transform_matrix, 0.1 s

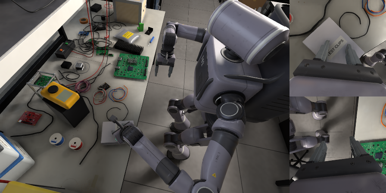R 326 -48 902, -3 20 -98, 99 17 0, 70. L 491 314 822, 45 -37 -82, -63 -78 1, 50. Camera 355 573 1536, 6 -56 -82, -98 -20 7
right matrix: -0.166 0.986 -0.030 0.326 0.966 0.168 0.196 -0.048 0.198 0.004 -0.980 0.902; gripper: 0.070
left matrix: 0.639 -0.626 0.447 0.491 -0.507 -0.780 -0.366 0.314 0.578 0.007 -0.816 0.822; gripper: 0.050

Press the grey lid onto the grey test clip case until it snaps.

right matrix: -0.166 0.986 -0.030 0.327 0.966 0.168 0.195 -0.048 0.198 0.003 -0.980 0.902
left matrix: 0.644 -0.623 0.443 0.497 -0.504 -0.782 -0.367 0.317 0.575 0.013 -0.818 0.819
